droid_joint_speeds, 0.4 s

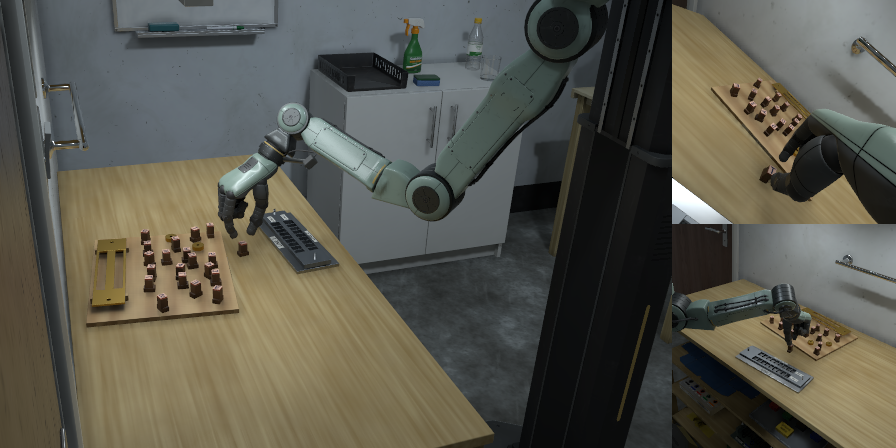R joints 45 24 87 34 -87 -54, 584 -321 61, 6 1 -100, 97 25 6, 10, tips 19 36 148, 21 77 150, 8 52 89, -13 49 80. Torso joints 623. Base. Camera 795 1110 774, -26 -86 -43, -96 26 4

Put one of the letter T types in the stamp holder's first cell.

[-0.01, -0.04, -0.10, 0.00, 0.12, -0.07, 0.92, 0.000, 0.000, 0.000, 0.000, 0.000, 0.000, 0.000, 0.000, 0.000, 0.000, 0.000, 0.000, 0.000, 0.000, 0.000, 0.000]
